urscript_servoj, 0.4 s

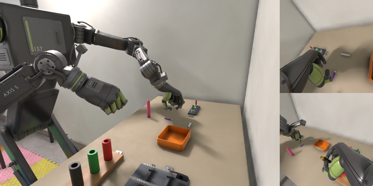R joints 25 25 -27 112 42 -72 43, 479 -55 905, -8 55 -83, 99 14 -1, 0, tips 17 35 106, 19 55 107, 6 45 63, -10 43 56, -22 41 51. L joints 72 35 -97 82 39 -75 112, 583 233 802, 7 -9 -99, -67 -74 2, 10, tips 18 -29 107, 18 -65 108, 6 -44 74, -10 -40 66, -21 -39 60. Torso joints 418. Base. Camera 786 -435 1087, -47 84 -27, 88 48 -4
servoj([0.4385, 0.4296, -0.4725, 1.9574, 0.7408, -1.2591, 0.7491]) # right
rq_move(255) # right
set_thumb([0.017, 0.035, 0.106]) # right
set_index([0.019, 0.055, 0.107]) # right
set_middle([0.006, 0.045, 0.063]) # right
set_ring([-0.010, 0.043, 0.056]) # right
set_little([-0.022, 0.041, 0.051]) # right
servoj([1.2488, 0.6061, -1.6861, 1.4383, 0.6758, -1.3105, 1.9582]) # left
rq_move(228) # left
set_thumb([0.018, -0.029, 0.107]) # left
set_index([0.018, -0.065, 0.108]) # left
set_middle([0.006, -0.044, 0.074]) # left
set_ring([-0.010, -0.040, 0.066]) # left
set_little([-0.021, -0.039, 0.060]) # left
set_torso([0.418])
set_base([0.000, 0.000, 0.0000])

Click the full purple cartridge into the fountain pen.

servoj([0.4389, 0.4297, -0.4721, 1.9587, 0.7413, -1.2603, 0.7499]) # right
set_thumb([0.019, 0.051, 0.097]) # right
set_index([0.023, 0.039, 0.096]) # right
set_middle([0.007, 0.044, 0.063]) # right
set_little([-0.021, 0.041, 0.051]) # right
servoj([1.1865, 0.4502, -1.6088, 1.2847, 0.7212, -1.5888, 2.2791]) # left
set_thumb([0.018, -0.030, 0.107]) # left
set_index([0.018, -0.064, 0.108]) # left
set_base([0.000, 0.000, -0.0002])
